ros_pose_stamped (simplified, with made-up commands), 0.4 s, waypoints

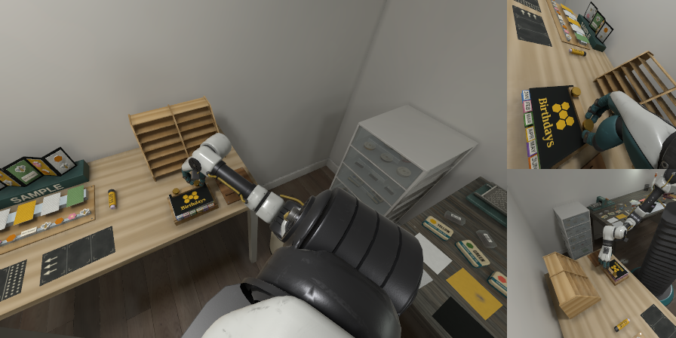R 501 -355 79, 0 0 -100, 97 25 0, 21, tips 15 29 125, 24 65 125, 7 64 125, -10 40 66, -22 39 59. Base. Head -55 48. Camera 37 -70 710, 39 -55 -74, -82 -58 0
pose: {position: {x: 0.5007, y: -0.3550, z: 0.0790}, orientation: {x: -0.614, y: -0.790, z: 0.001, w: 0.001}}
gripper: {position: 0.0205}
thumb: {thumb_x: 0.0148, thumb_y: 0.0291, thumb_z: 0.1245}
index: {index_x: 0.0236, index_y: 0.0650, index_z: 0.1254}
middle: {middle_x: 0.0067, middle_y: 0.0642, middle_z: 0.1255}
ring: {ring_x: -0.0096, ring_y: 0.0400, ring_z: 0.0662}
little: {little_x: -0.0216, little_y: 0.0392, little_z: 0.0595}
base: {forward: 0.0000, left: 0.0000, turn_left: 0.000}
head: {pan: -0.956, tilt: 0.836}

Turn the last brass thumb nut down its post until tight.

pose: {position: {x: 0.5004, y: -0.3546, z: 0.0791}, orientation: {x: -0.830, y: -0.558, z: 0.001, w: 0.000}}
gripper: {position: 0.0015}
thumb: {thumb_x: 0.0176, thumb_y: 0.0499, thumb_z: 0.1171}
index: {index_x: 0.0222, index_y: 0.0542, index_z: 0.1217}
middle: {middle_x: 0.0063, middle_y: 0.0548, middle_z: 0.1216}
ring: {ring_x: -0.0095, ring_y: 0.0400, ring_z: 0.0611}
little: {little_x: -0.0200, little_y: 0.0392, little_z: 0.0552}
base: {forward: 0.0010, left: 0.0001, turn_left: 0.000}
